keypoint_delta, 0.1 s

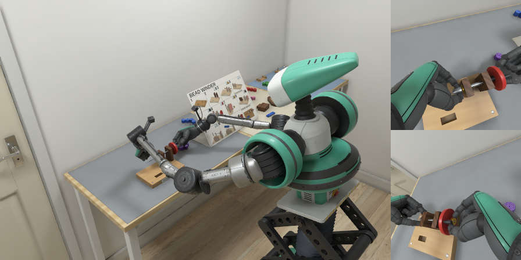R -154 894 1422, -55 43 -72, -66 30 68, 7, tips 15 31 124, 16 61 124, 6 44 70, -9 40 62, -21 40 56. L -239 895 1338, 57 81 14, 65 -34 -68, 3, tips 15 -34 124, 16 -58 126, 7 -45 63, -10 -43 55, -22 -42 51. Base. Camera 1773, -3 50 87, 100 6 0

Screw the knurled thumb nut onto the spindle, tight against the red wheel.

R519498481461516542466492537t501504500i500500500m500499504r499500503l500500502 L500500500498502504504499498t501479492i504522491m500500500r500500500l500500500
